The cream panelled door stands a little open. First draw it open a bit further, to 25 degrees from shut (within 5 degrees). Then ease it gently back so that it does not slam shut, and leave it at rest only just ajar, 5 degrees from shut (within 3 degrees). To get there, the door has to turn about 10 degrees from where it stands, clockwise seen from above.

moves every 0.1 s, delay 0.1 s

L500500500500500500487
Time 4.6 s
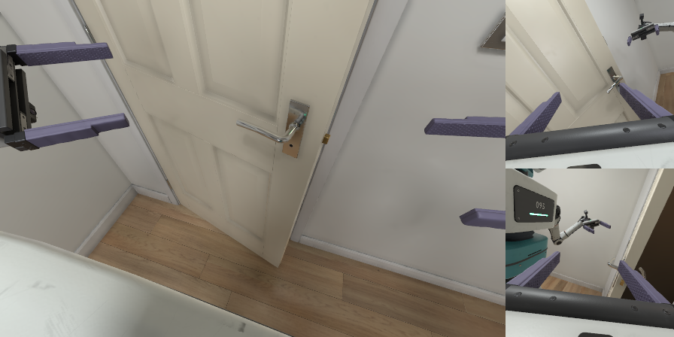C551 R561551294401507514514490599128e619580218 L444544330591507542536539415128e390593250

L504501500501501501500
L511503500502501503474
L521505500503503507500
L532508500505505510486
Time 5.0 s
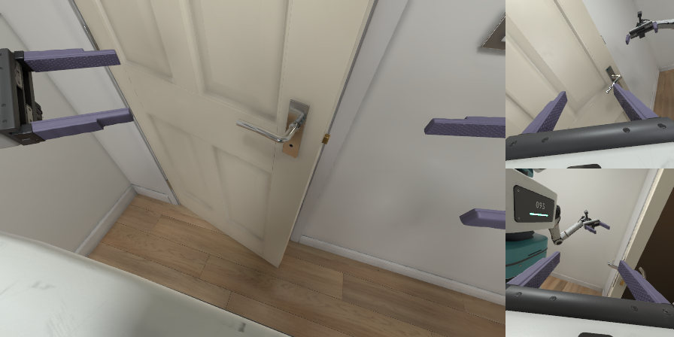C551 R561551294401507514514490599128e619580218 L448545330591509541533541415102e390593251

L538510501506506512500
L539512501506506513487
L536512501507506514500
L534511501507506514487
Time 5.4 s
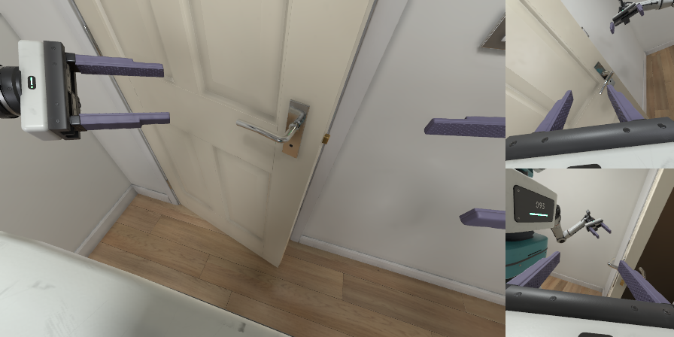C551 R561551295401507514514490599128e619580218 L464550331591524533516554417075e386589258

L532512501507506514500
L530512502507506513487
L527512502507506513500
L524512502507506514500
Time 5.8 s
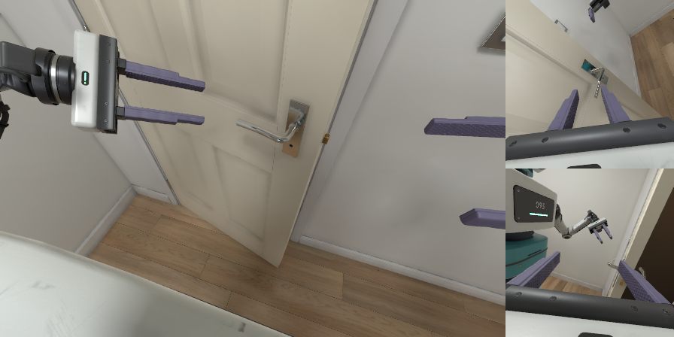C551 R561551295401507514514490599128e619580218 L478555332588539528496563423049e381578268

L521512502506506514500
L518512503506506513500
L515512504507506513500
L513511503507506513500
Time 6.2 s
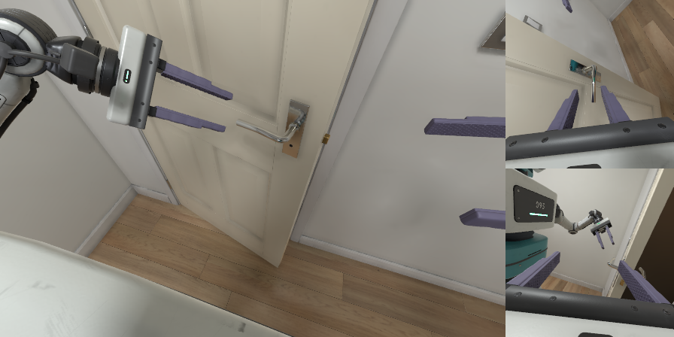C551 R561551295401507514514490599128e619580218 L487561333580555524475567430049e379564281

L510508502505505510500
L506506502503503507500
L502504501502502504500
L501501500
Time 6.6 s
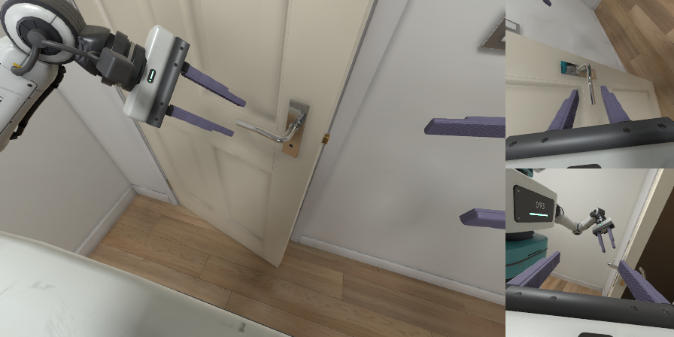C551 R561551294401507514514490599128e619580218 L491564334573564523461567437049e385562290

hold
hold
L506505502
L512511504
L519517506
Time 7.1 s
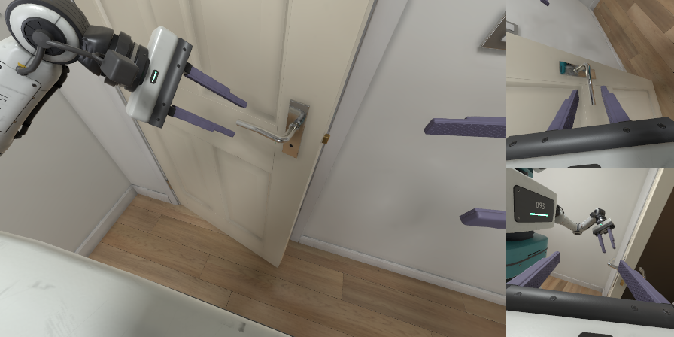C551 R561551295401507514514490599128e619580218 L492565334573565523460567438049e387563292

L524522508
L524521507
L521518506500500500460
L514512504500500500460
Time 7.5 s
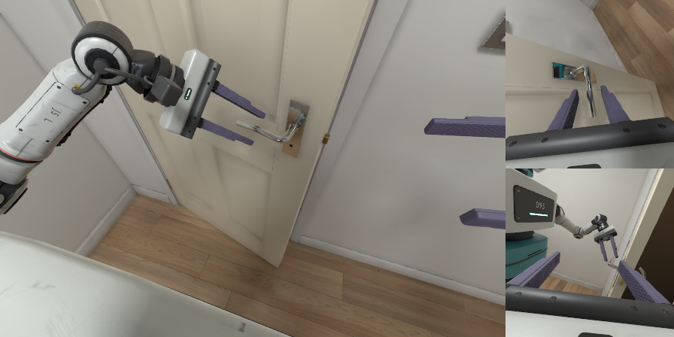C551 R561551294401507514514490599128e618580218 L502574337573565523460567438049e394569295

L508507503500500500460
L504503502
L501501500500500500461
hold
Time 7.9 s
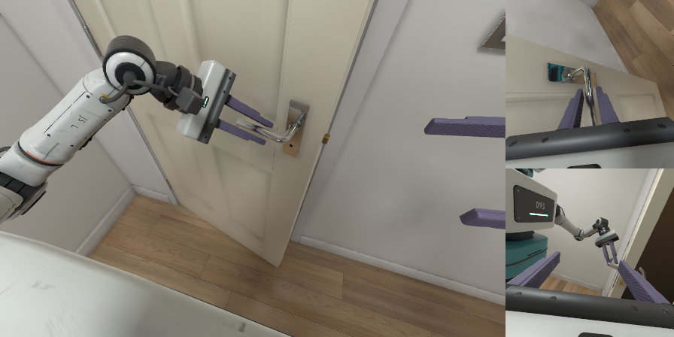C551 R561551294401507514514490599128e619580218 L506578339573565523460567437017e398572297

hold
hold
L500500500
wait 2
L498500498
L496500495501501500500
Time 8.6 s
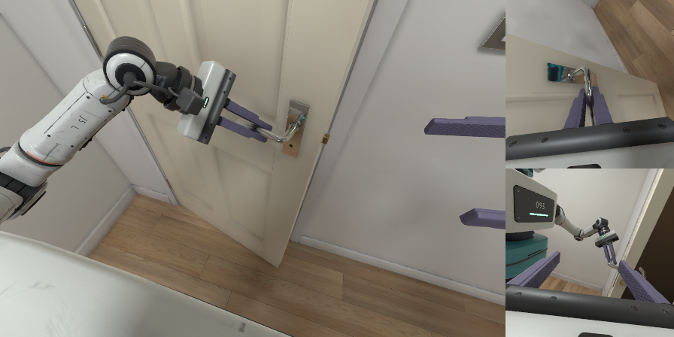C551 R561551294401507514514490599128e618580218 L506578339573565523460567437016e398572297

L492500489501503500500
L488500485500504500500
L485500481500505500500
L483500480501505500500
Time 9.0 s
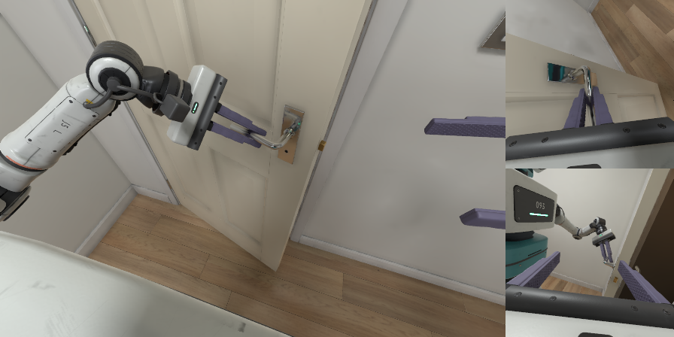C551 R561551294401507514514490599128e618580218 L502578333574564520458567439016e393571293

L483500480501505501500
L482500481500505501500
L482500482500505501500
L481500482500504501500
